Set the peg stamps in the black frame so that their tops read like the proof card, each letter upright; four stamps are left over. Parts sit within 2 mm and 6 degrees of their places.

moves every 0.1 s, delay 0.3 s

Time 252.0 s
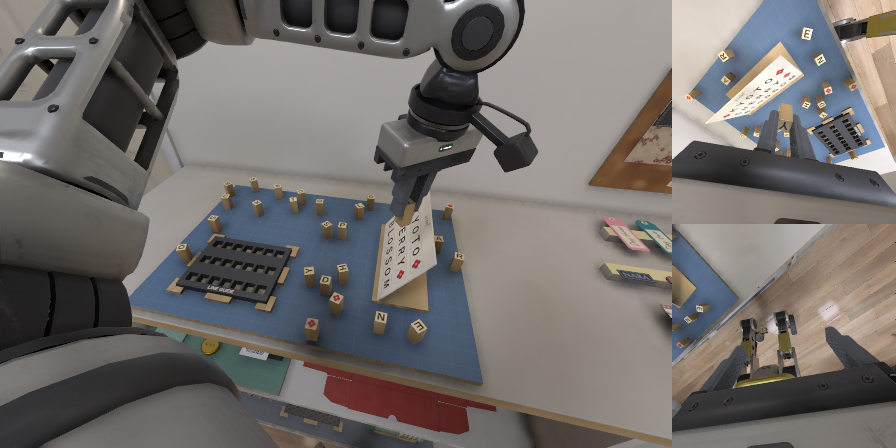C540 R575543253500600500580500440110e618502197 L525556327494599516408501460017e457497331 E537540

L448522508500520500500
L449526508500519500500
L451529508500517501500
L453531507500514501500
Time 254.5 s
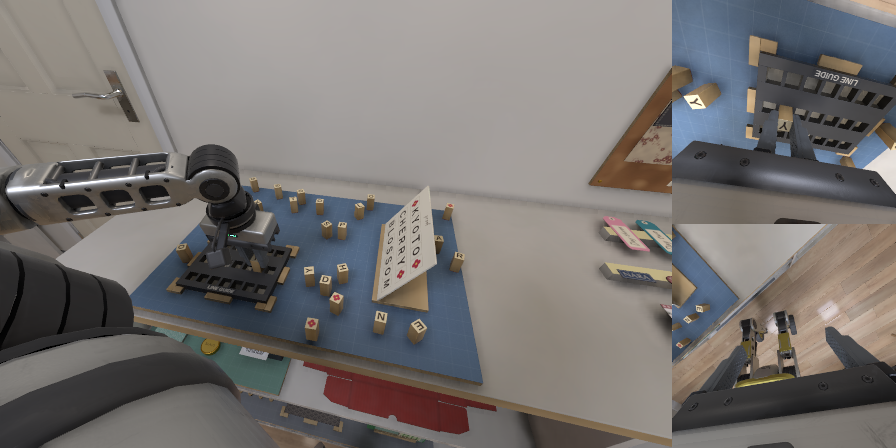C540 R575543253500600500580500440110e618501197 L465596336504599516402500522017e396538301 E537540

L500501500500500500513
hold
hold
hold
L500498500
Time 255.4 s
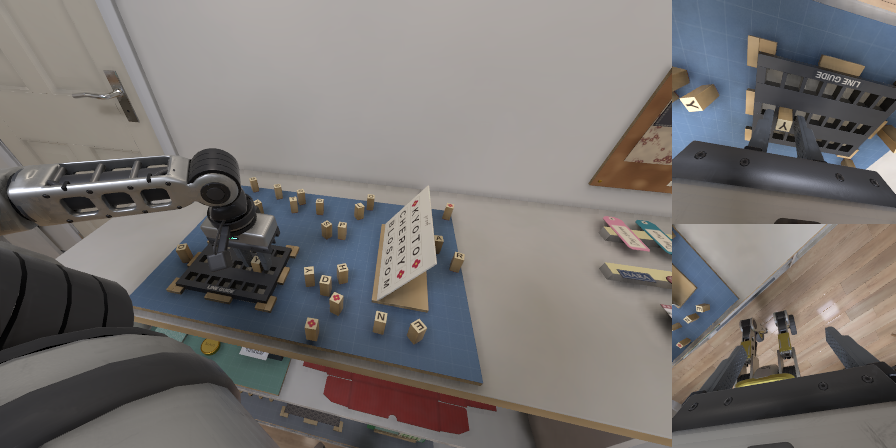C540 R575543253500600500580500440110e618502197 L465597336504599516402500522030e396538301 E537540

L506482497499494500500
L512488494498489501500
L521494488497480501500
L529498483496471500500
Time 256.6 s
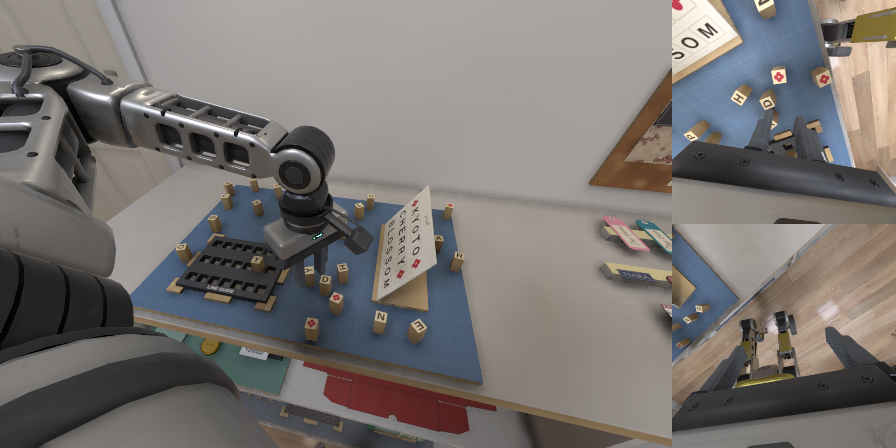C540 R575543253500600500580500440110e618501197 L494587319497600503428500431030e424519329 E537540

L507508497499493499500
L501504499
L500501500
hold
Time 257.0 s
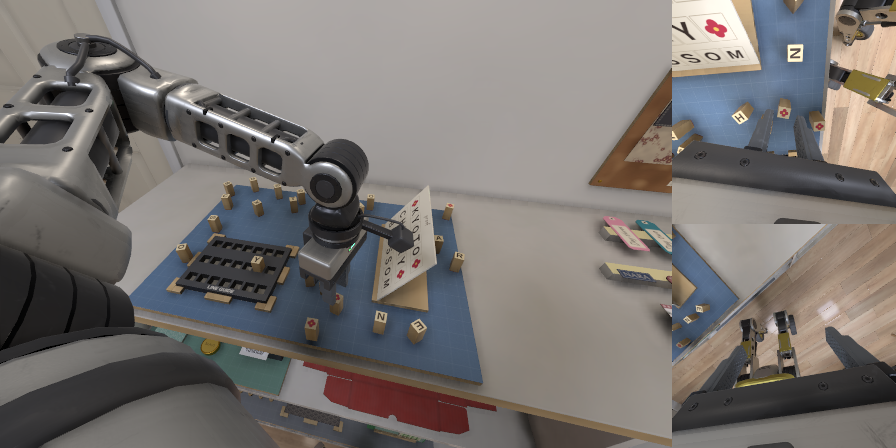C540 R575543253500600500580500440110e618501197 L503589315499600500450500413030e436517334 E537540

hold
L499506501
L499512501
L499514500
L500513500
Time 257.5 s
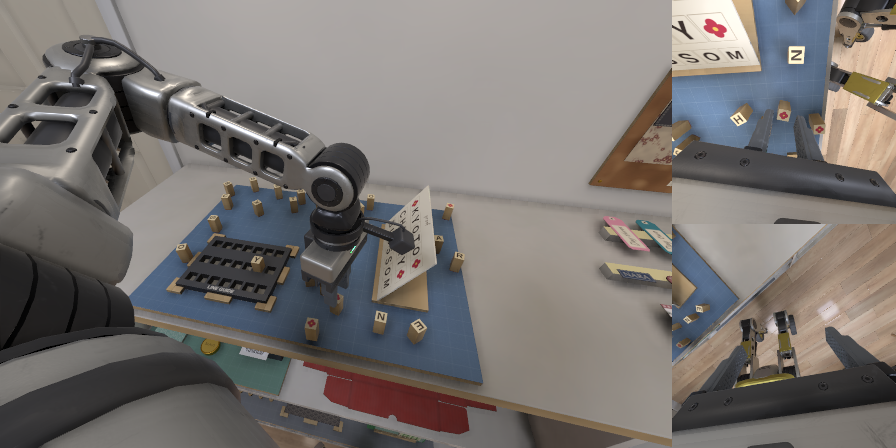C540 R575543253500600500580500440110e618501197 L503590314500600500452500412030e436517334 E537540

L500510500
L500505500
L500502500
hold
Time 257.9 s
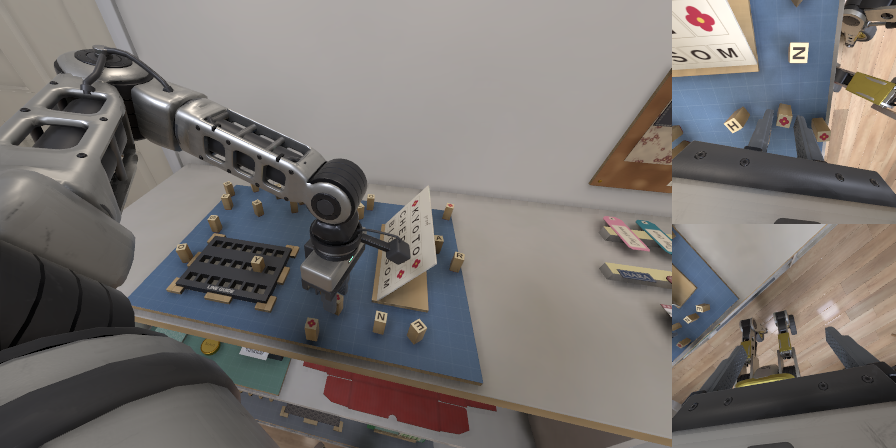C540 R575543253500600500580500440110e618501197 L503596315500600500452500412030e437520335 E537540

hold
L500500500500500500470
hold
hold
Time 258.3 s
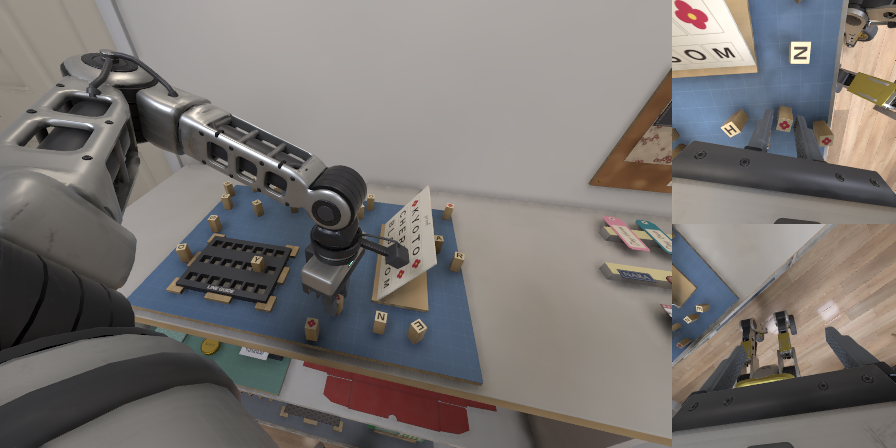C540 R575543253500600500580500440110e618501197 L503597315500600500452500412030e437521335 E537540

hold
L500498500
L500492500
L500484500
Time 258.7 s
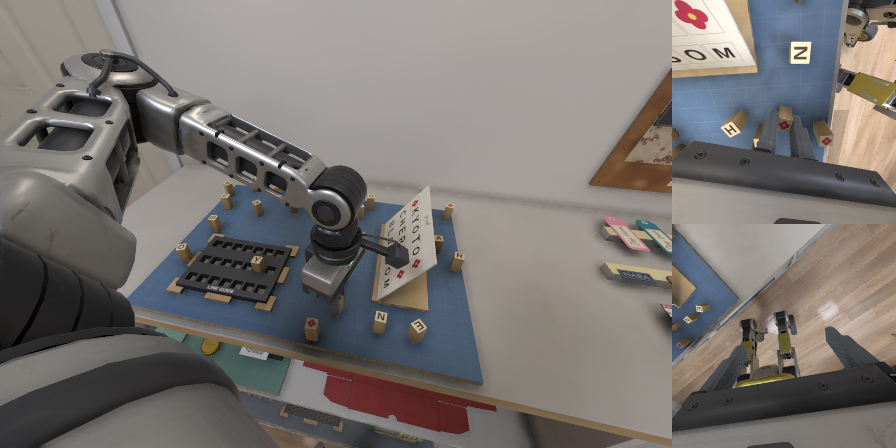C540 R575543253500600500580500440110e618501197 L503597315500600500452500412017e437521335 E537540

L500477499e495488497
L499472500e492486496
L495477505500499500500
L491486510500497500500
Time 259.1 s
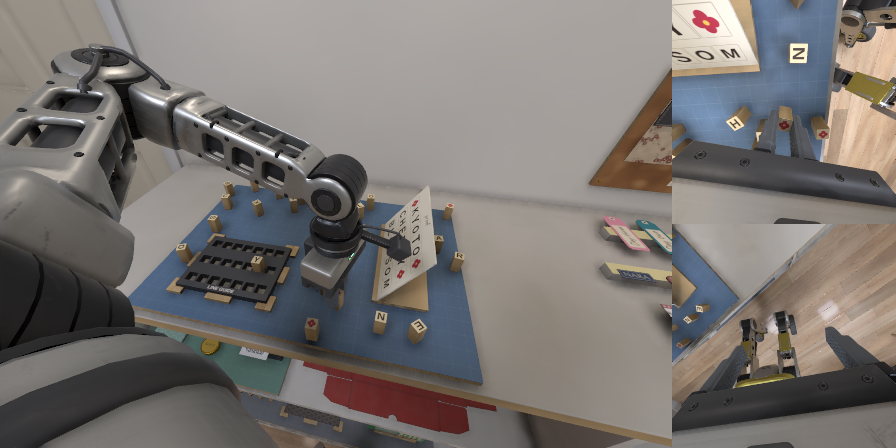C540 R575543253500600500580500440110e618502197 L503592315500600500452500412017e436519334 E537540

L484494518500494500500
L477498524500491500500
L471500530500489500500
L468500534501488500500
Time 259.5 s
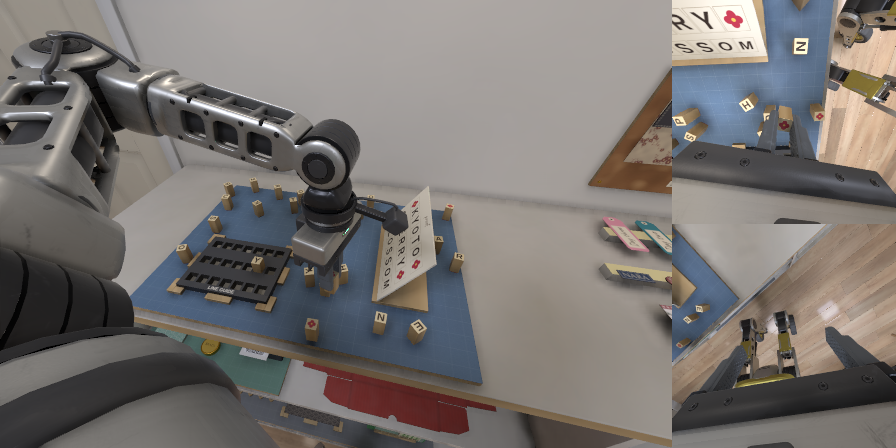C540 R575543253500600500580500440110e618502197 L500584318500600500454500411017e431516332 E537540

L466500535500489500500
L466500535500491501500
L470500531501493501500
L476501525501496501500
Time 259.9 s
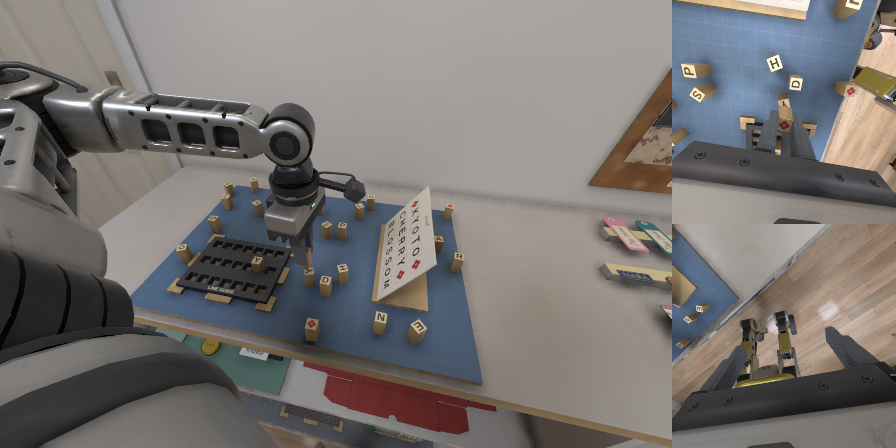C540 R575543253500600500580500440110e618502197 L487584331501600500470500405017e417523325 E537540

L483505518
L490510511500500500500
L496516505
L499520502
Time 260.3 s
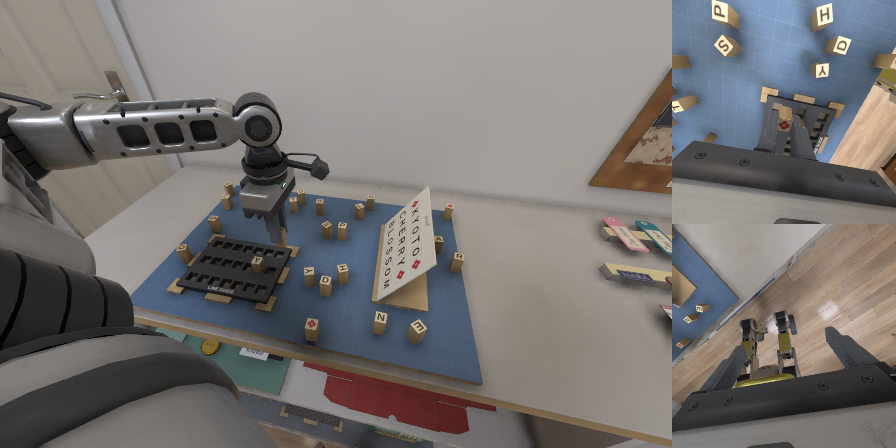C540 R575543253500600500580500440110e618502197 L475584344500600500478500402017e408528318 E537540

L500515500
L500508500
L500503499
L500502500
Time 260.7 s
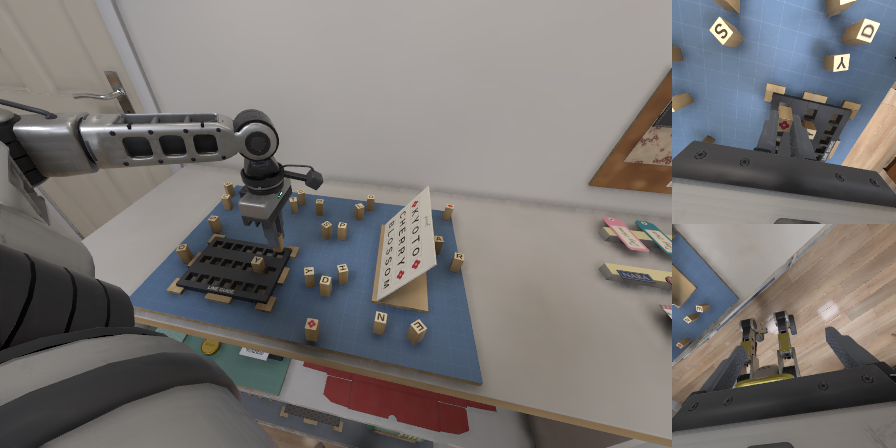C540 R575543253500600500580500440110e618502197 L473591346500600500478500402017e407529317 E537540

hold
hold
hold
L500500500500499500500
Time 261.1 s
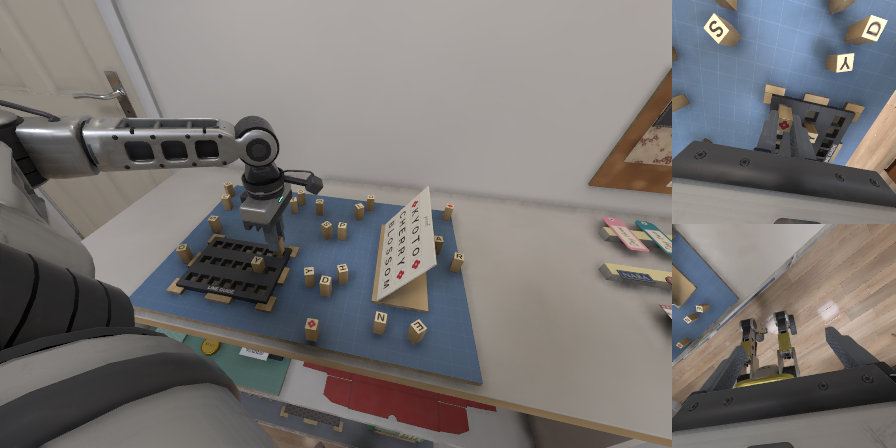C540 R575543253500600500580500440110e618502197 L473593346500600500478500402017e407529317 E537540

L499502500
L499505500
L500508500
L500510500
L500510500
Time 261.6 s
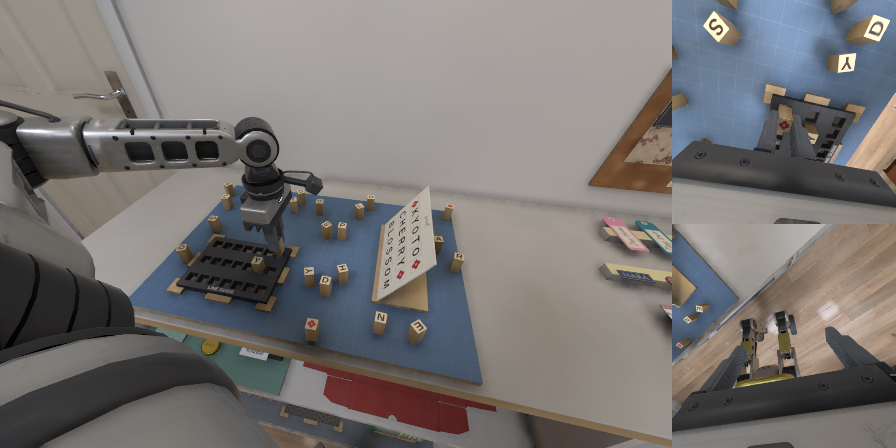C540 R575543253500600500580500440110e618502197 L473594346500600500479500402017e407529317 E537540

hold
hold
L500500500
hold
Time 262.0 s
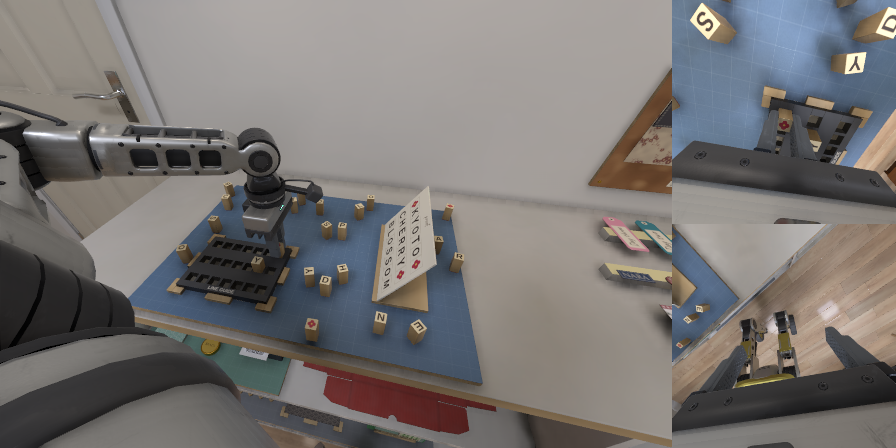C540 R575543253500600500580500440110e618502197 L473598346500600500479500402017e408530317 E537540

L500500500500500500513
hold
hold
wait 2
L500495500
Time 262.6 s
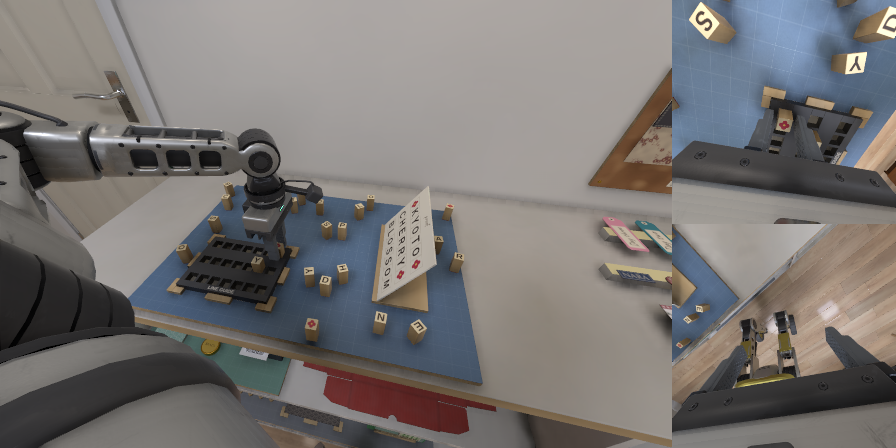C540 R575543253500600500580500440110e618502197 L473598346500600500479500402030e408530317 E537540

L500489500
L500482500
L501479501
L506482505
L513488511500499500500
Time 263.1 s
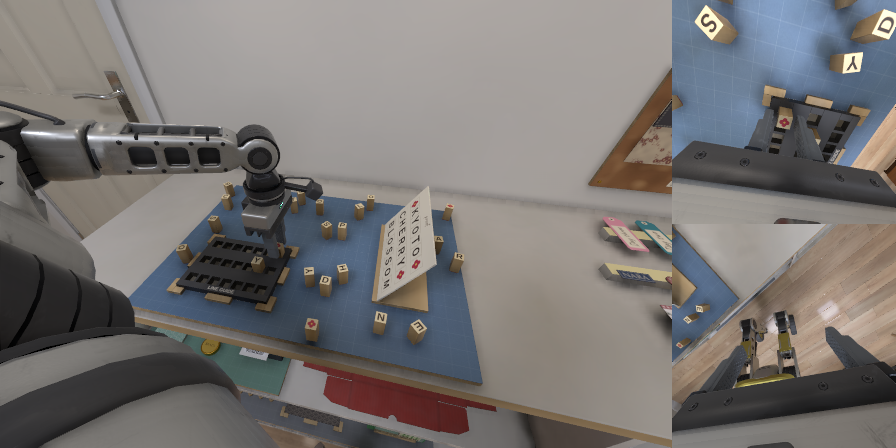C540 R575543253500600500580500440110e618502197 L473595346500600500479500402030e407530317 E537540

L524494520500498500500e525482520
L533498527500498500500e535478526
L540499535500497500500
L545501538500497500500
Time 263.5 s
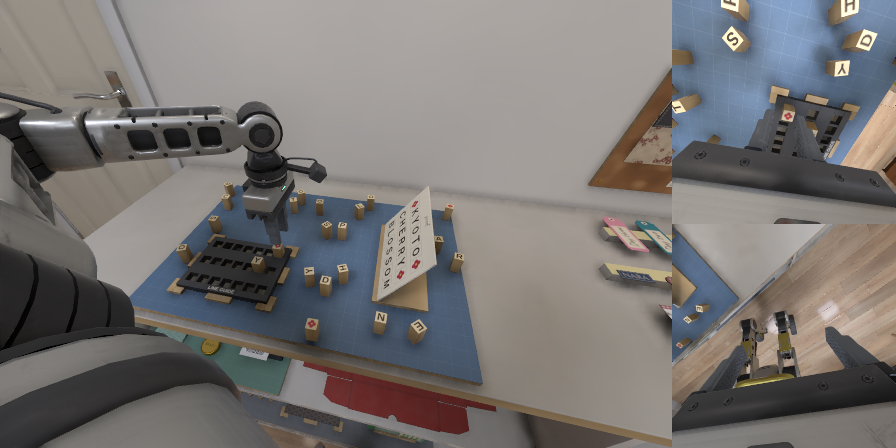C540 R575543253500600500580500440110e618502197 L475588348500600500480500402030e409528319 E537540

L548501540500497500500
L549500540501497500500
L548501540501497499500e562499515
L547501539500498499500
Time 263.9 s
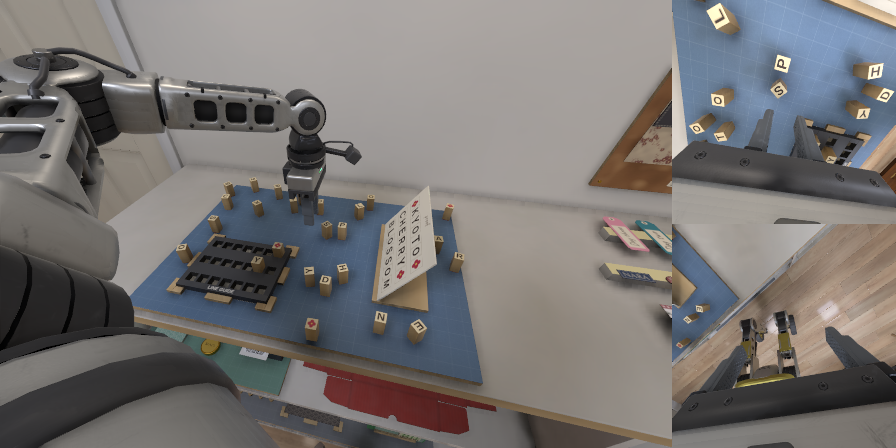C540 R575543253500600500580500440110e618502197 L490587361500600500483499401030e429519331 E537540

L542500535
L534502529501499500500
L523506521
L515509513
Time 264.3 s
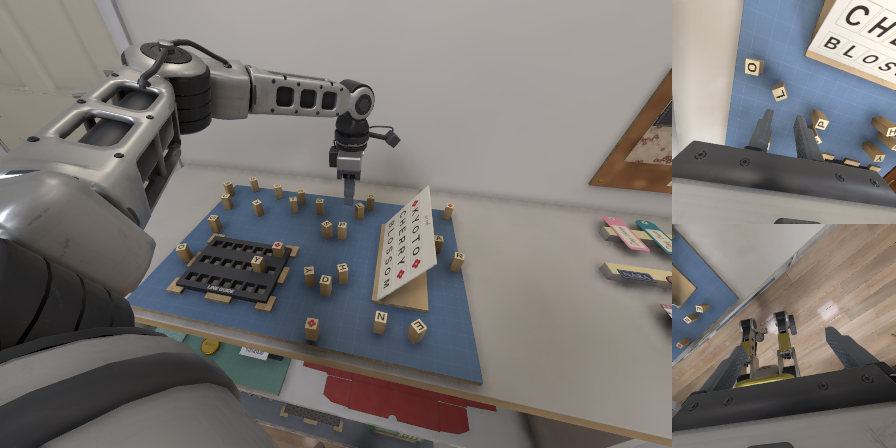C540 R575543253500600500580500440110e618501197 L513587380500600499488499401030e456519338 E537540

L507508507
L502505502
hold
L499501500
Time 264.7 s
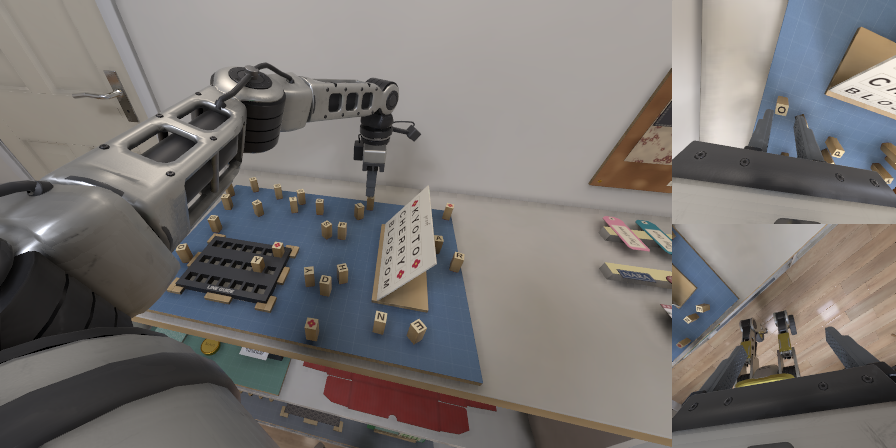C540 R575543253500600500580500440110e618501197 L525589390500600500489500401030e476525337 E537540

hold
hold
L499505501
L499511501
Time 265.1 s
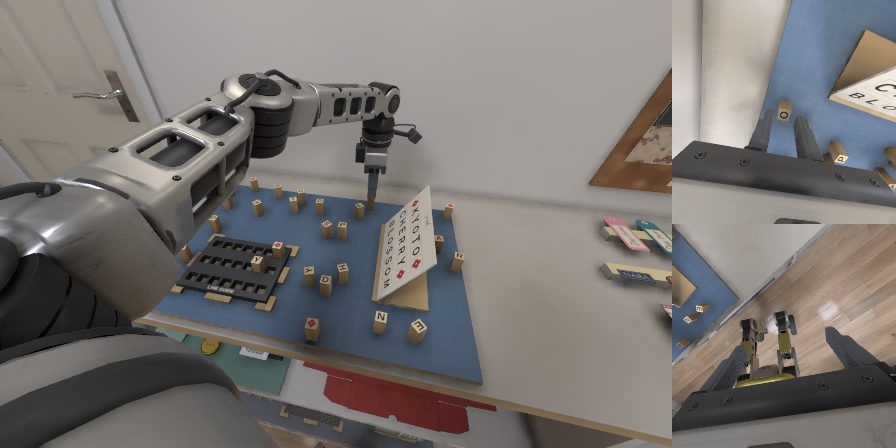C540 R575543253500600500580500440110e618501197 L525590390500600500489500401030e477526337 E537540

L500515500
L500514499
L500510500
L500505500
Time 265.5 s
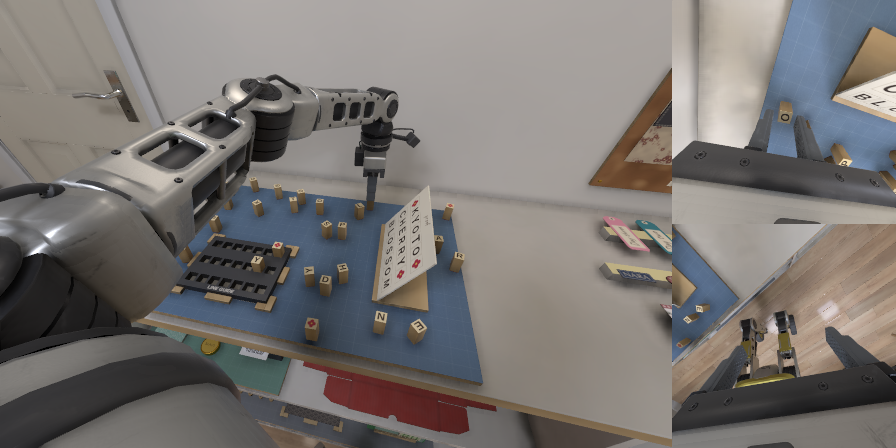C540 R575543253500600500580500440110e618502197 L525593391500600500489500401030e477528337 E537540

L500502500
hold
L500500500500500500470
hold
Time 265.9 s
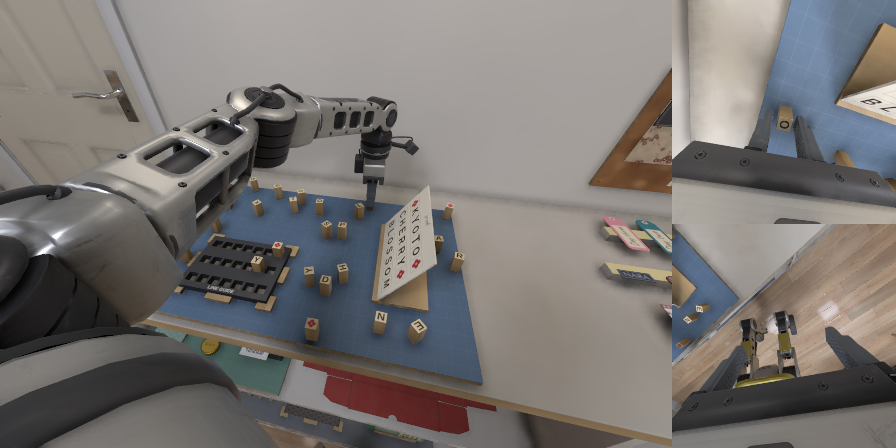C540 R575543253500600500580500440110e618502197 L525597390500600500489500401030e478530337 E537540

hold
hold
L500499500
L500492500
L500484500
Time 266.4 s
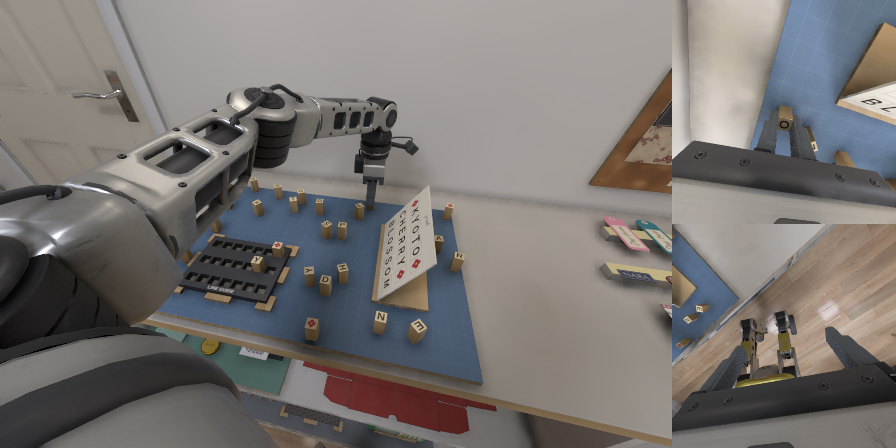C540 R575543253500600500580500440110e618502197 L525597390500600500489500401017e478530337 E537540

L500476500e499485500
L499472499e498481500
L494477496e487484501
L487486491
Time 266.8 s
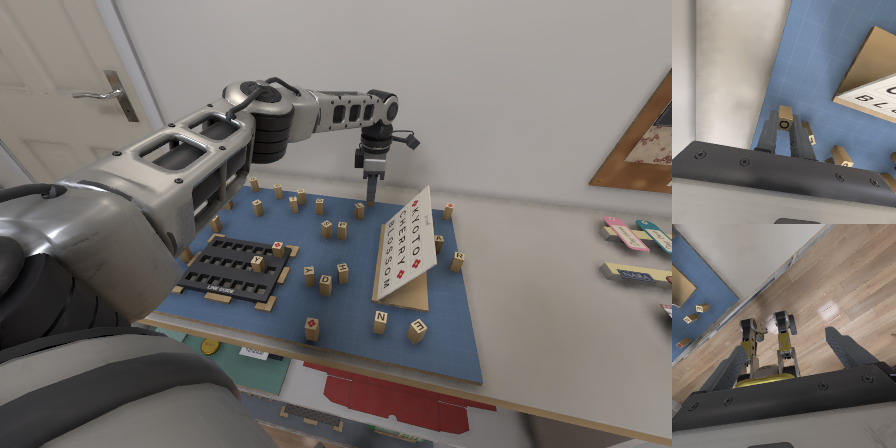C540 R575543253500600500580500440110e618502197 L525593390500600500489500401017e477528337 E537540

L478493485499501500500
L470498478499502500500
L463500472500503500500
L458500468500503500500e442491493
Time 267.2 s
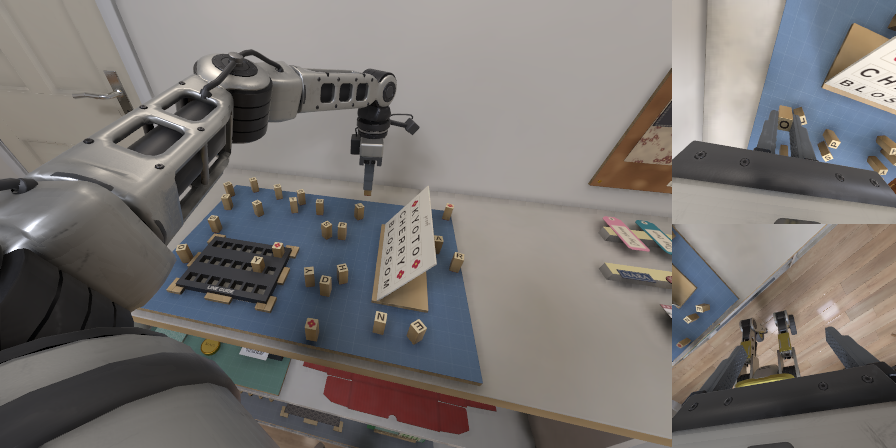C540 R575543253500600500580500440110e618502197 L521584387500600501488501401017e471521338 E537540

L456500467499503500500
L456500467499503500500
L456500467499503500500
L456500467499502501500
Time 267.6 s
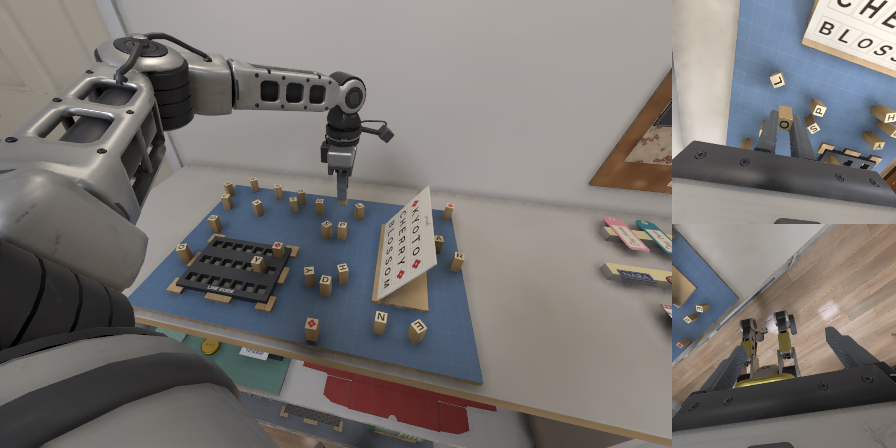C540 R575543253500600500580500440110e618502197 L504584375500600501484501401017e447517337 E537540

L456501467499502501500
L457501468499502501500
L461500472
L467501477499501501500
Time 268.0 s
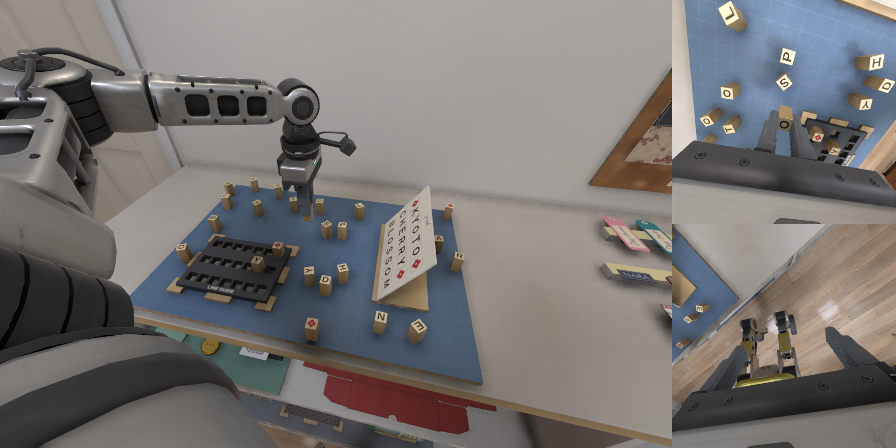C540 R575543253500600500580500440110e618502197 L485584361500600501481501402017e424520329 E537540

L477505484
L486510490500501500500
L493516495
L498520498
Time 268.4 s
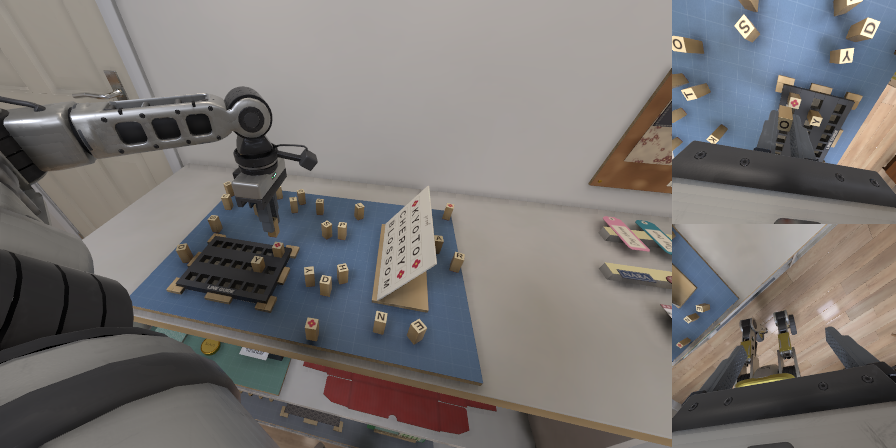C540 R575543253500600500580500440110e618502197 L469584349500600500479500402017e407528316 E537540

L500516500
L500508501
L500503500
hold
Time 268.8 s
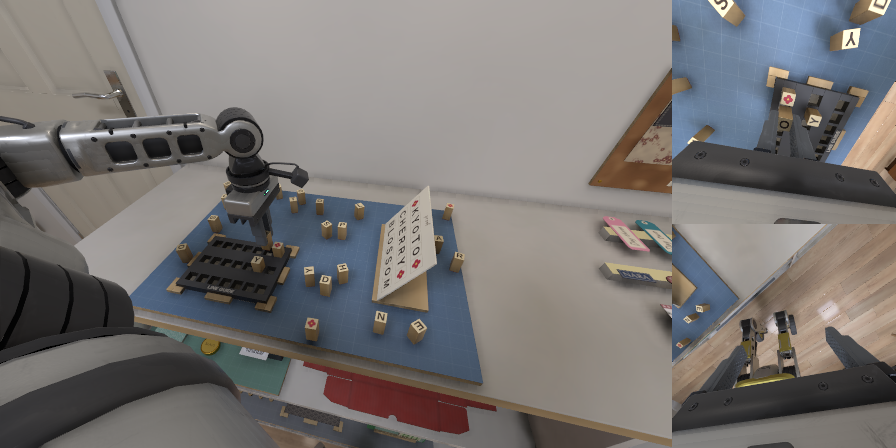C540 R575543253500600500580500440110e618502197 L467591347500600500478500402017e403531313 E537540

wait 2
L500501501
L499502501
L499505500
L500508500
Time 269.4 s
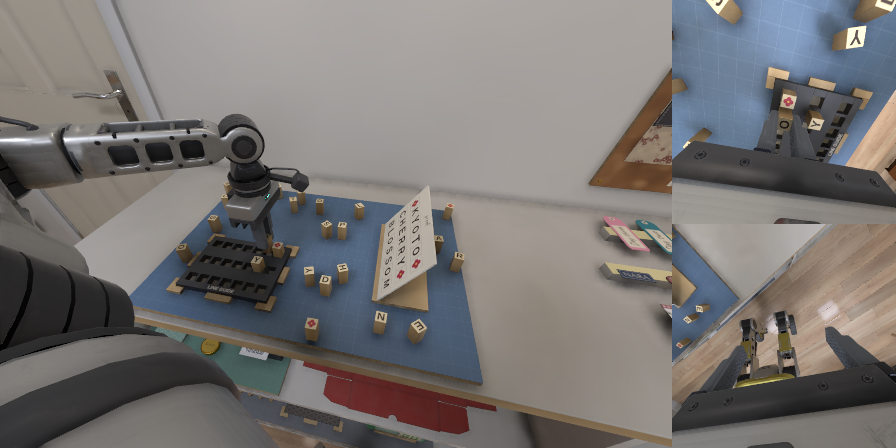C540 R575543253500600500580500440110e618502197 L467593347500600500478500402017e403531313 E537540

L500510500
L500510500
L500506500
hold
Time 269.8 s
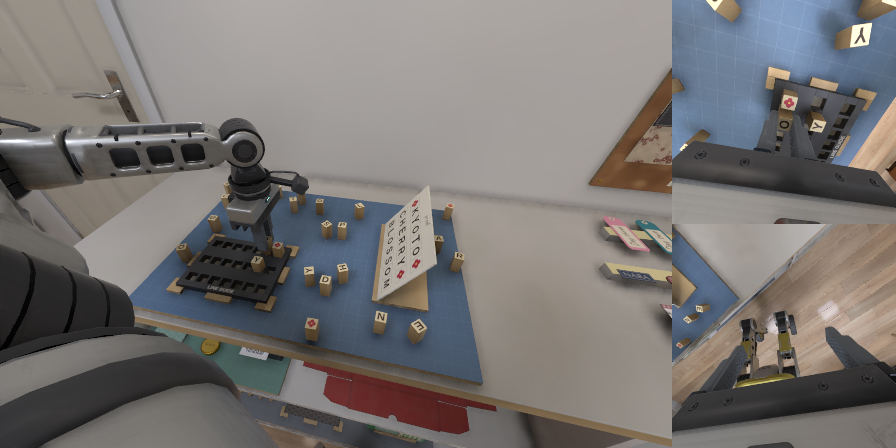C540 R575543253500600500580500440110e618502197 L467595347500600500478500402017e404531313 E537540

hold
L500501500500499500513
hold
hold
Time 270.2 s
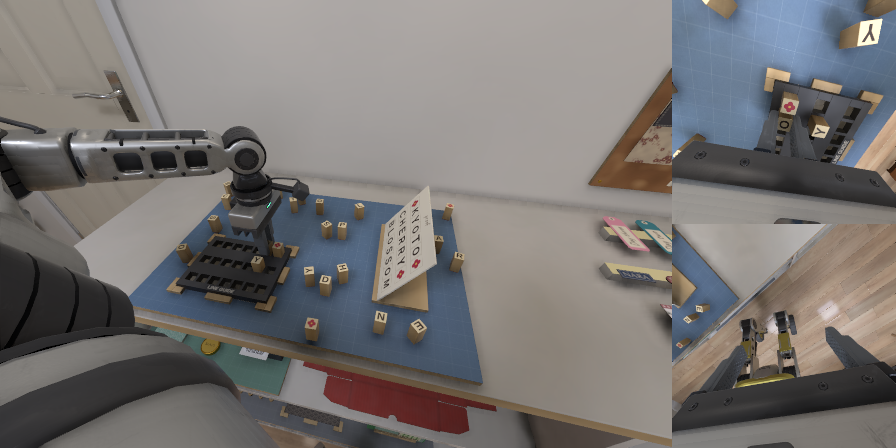C540 R575543253500600500580500440110e618502197 L467597347500600500478500402017e404531313 E537540

hold
L500497500
L500492500
L500485500
L500480500
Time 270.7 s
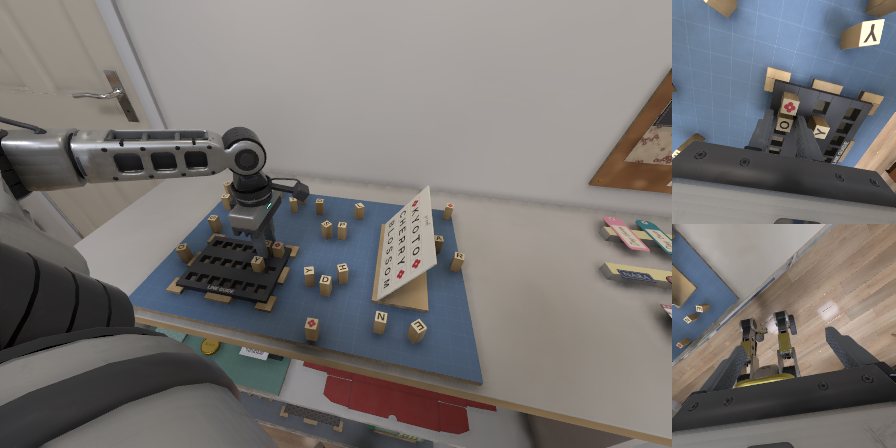C540 R575543253500600500580500440110e618502197 L467598347500600500479500402030e404531313 E537540

L501480504500498500500
L503485511500495500500
L505491523500490500500
L508496536500483500500
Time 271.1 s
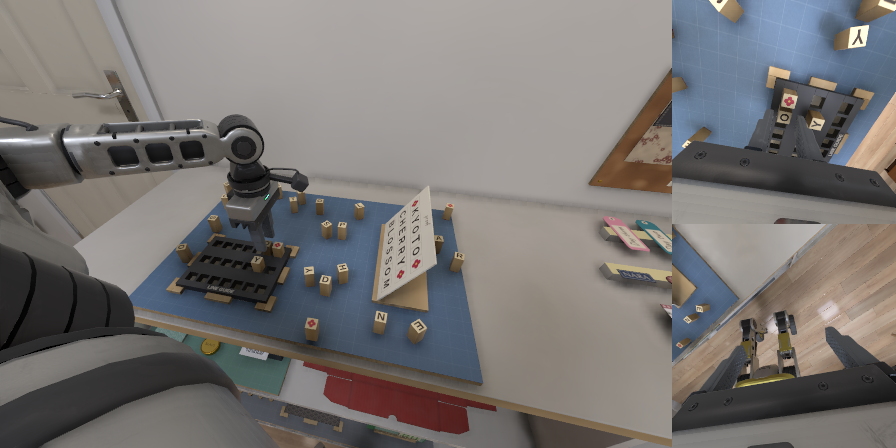C540 R575543253500600500580500440110e618502197 L467592347500600500479500402030e403531313 E537540

L510500547500480500500e527484524
L512501555500480500500e534480527
L512500555500483500500
L511500549500488500500
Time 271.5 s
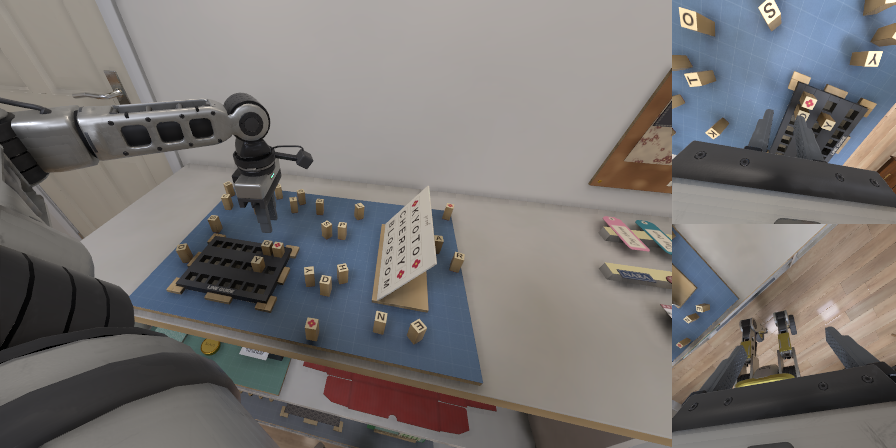C540 R575543253500600500580500440110e618502197 L469587357500600500495500400030e408528318 E537540

L509503538501493500500
L506508525
L502509513
L501506505
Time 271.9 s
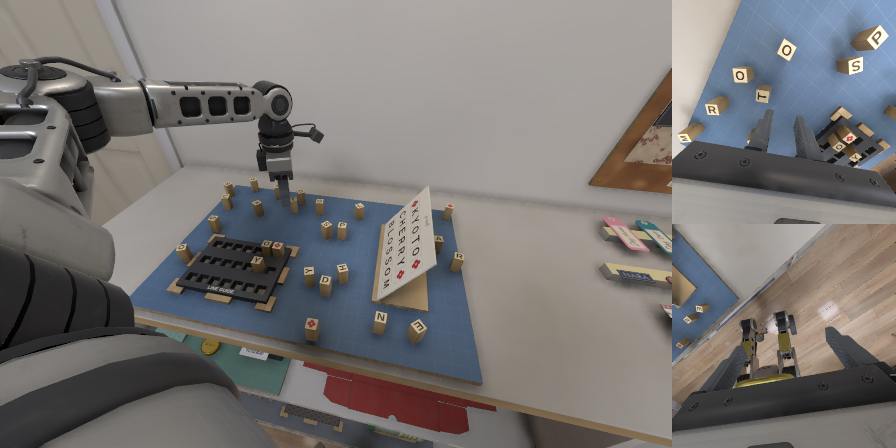C540 R575543253500600500580500440110e618502197 L473587378500600499519499402030e424522329 E537540

L500503501500500500500
hold
hold
L500500500
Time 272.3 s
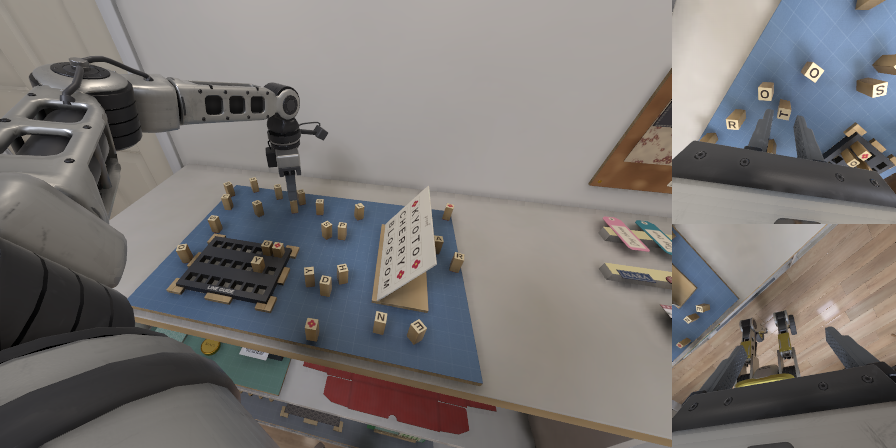C540 R575543253500600500580500440110e618502197 L476590387500600500523500403030e430522332 E537540

hold
L500503500
L500509500
L500513500
L500514500
L500512500
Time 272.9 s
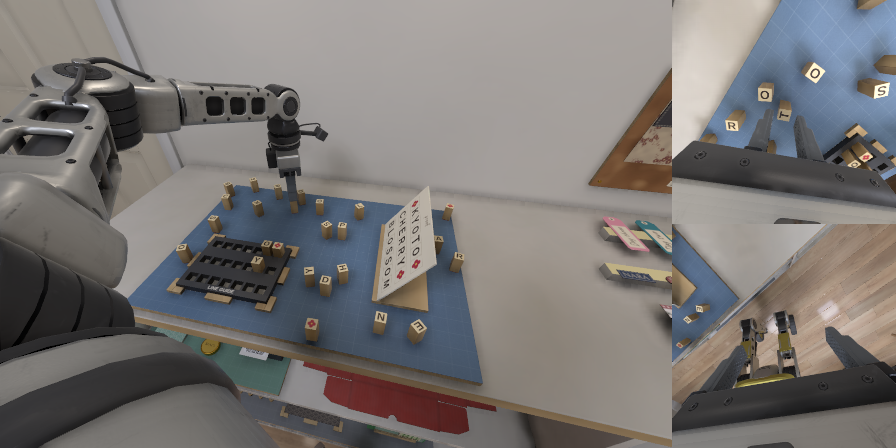C540 R575543253500600500580500440110e618502197 L476591387500600500523500403030e430523333 E537540

L500507500
L500503500500500500470
hold
hold
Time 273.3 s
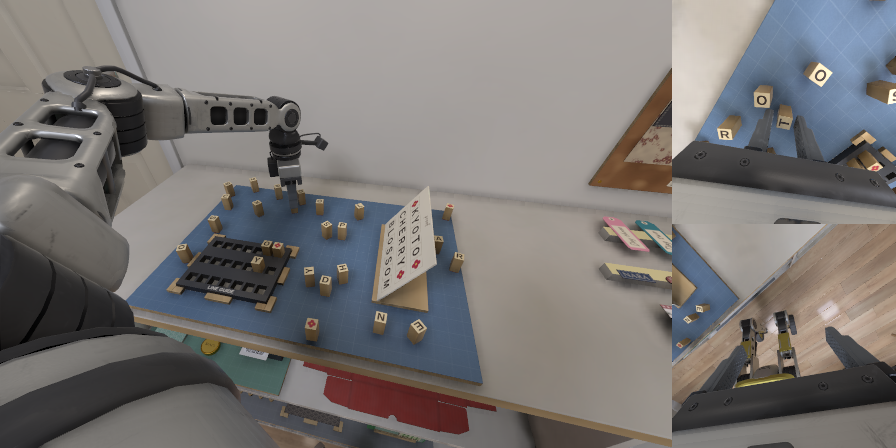C540 R575543253500600500580500440110e618502197 L475596387500600500523500403030e431525333 E537540

hold
L500496500
L500489500
L500480500
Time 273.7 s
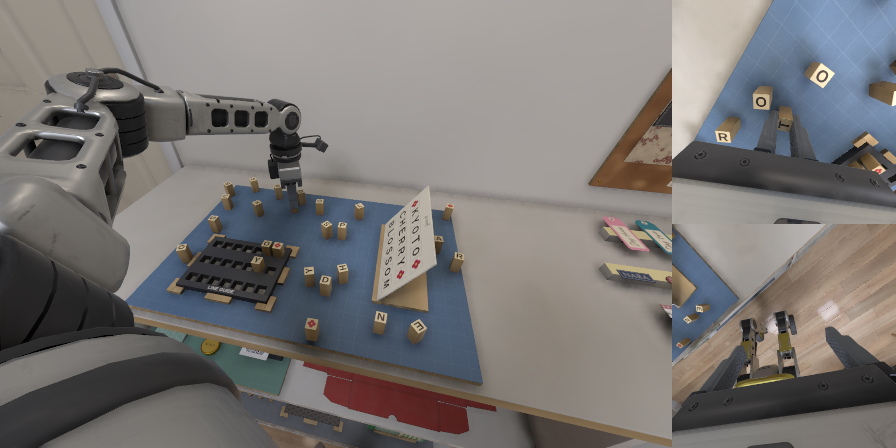C540 R575543253500600500580500440110e618502197 L475598387500600500523500403017e431525333 E537540

L500473500e497489497
L499474496500502500500
L496481488500506500500
L491490478500511500500
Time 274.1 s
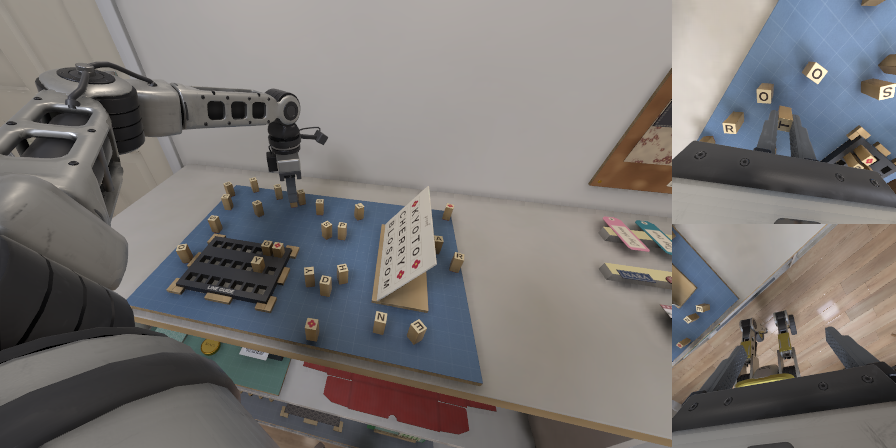C540 R575543253500600500580500440110e618502197 L475591387500600500523500403017e430524333 E537540

L487496466500517500500
L483499455500520500500
L480500446499520500500
L480500446499517500500
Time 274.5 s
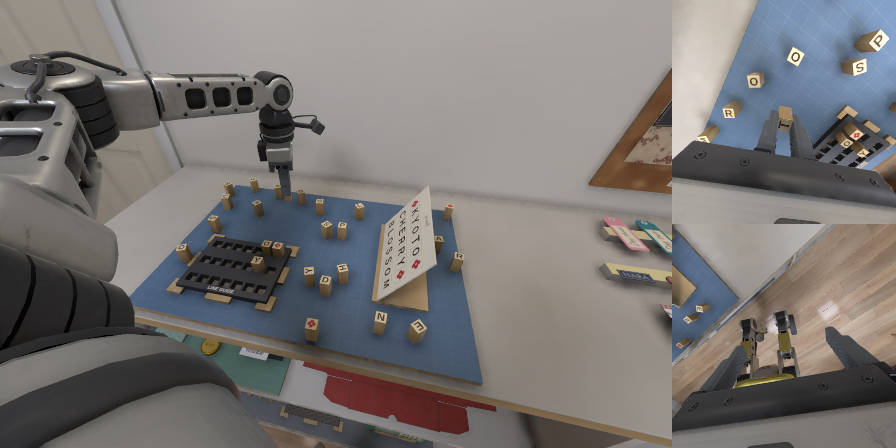C540 R575543253500600500580500440110e618502197 L473584380500600500510500401017e424521329 E537540

L482500452499512500500
L487503463499507500500
L491508476
L495513487
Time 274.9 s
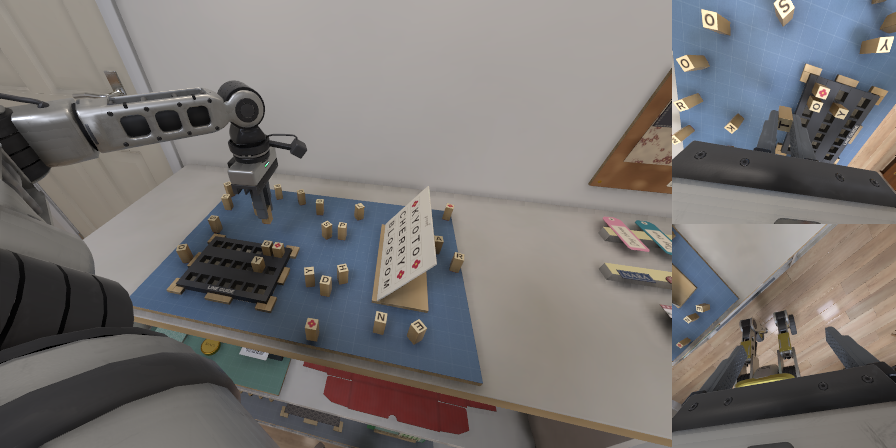C540 R575543253500600500580500440110e618502197 L465584358501600501483501402017e407528317 E537540

L498519495
L500519499
L500512500
L500505500
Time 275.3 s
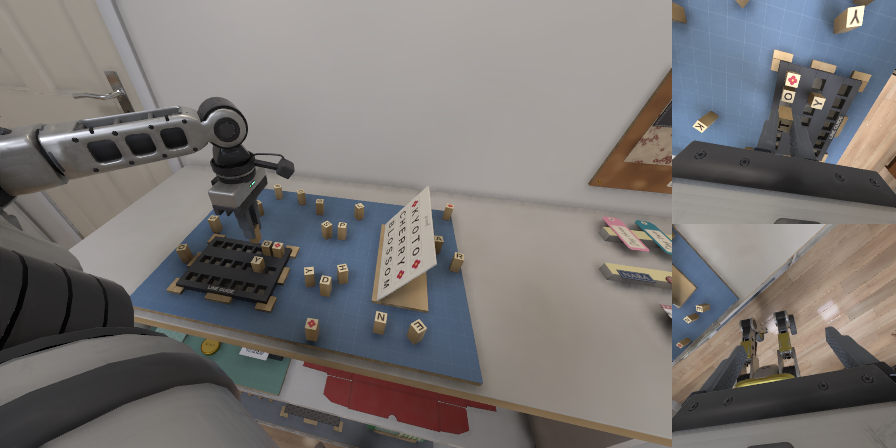C540 R575543253500600500580500440110e618502197 L461588348500600500479500402017e400533309 E537540

L500502500
hold
hold
L499501501
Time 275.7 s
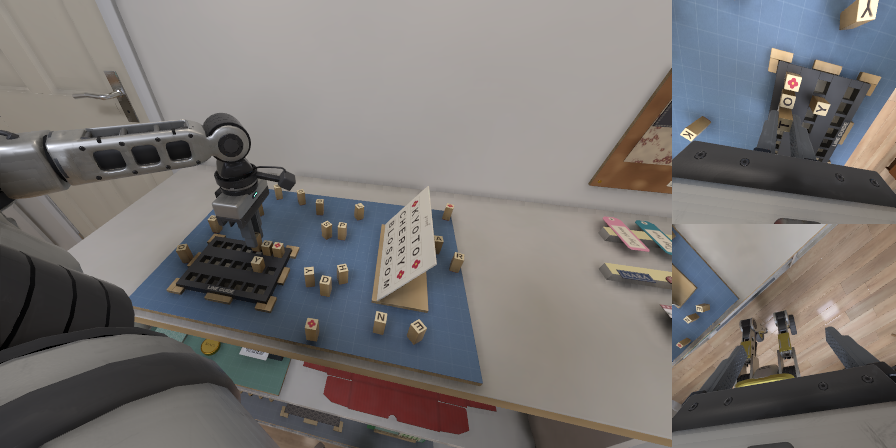C540 R575543253500600500580500440110e618502197 L461593348500600500479500402017e400533309 E537540

L499502501
L500505500
L500508500
L500510500
L500510500
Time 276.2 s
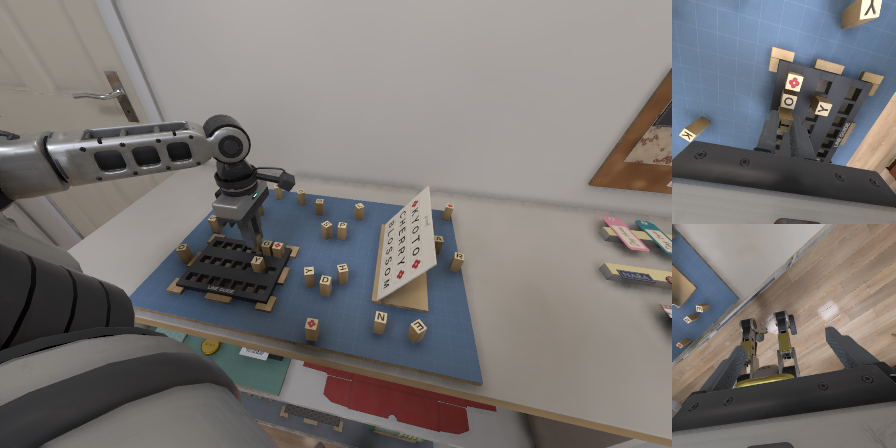C540 R575543253500600500580500440110e618502197 L461594349500600500479500402017e400533309 E537540

L500506500
hold
L500501500
hold
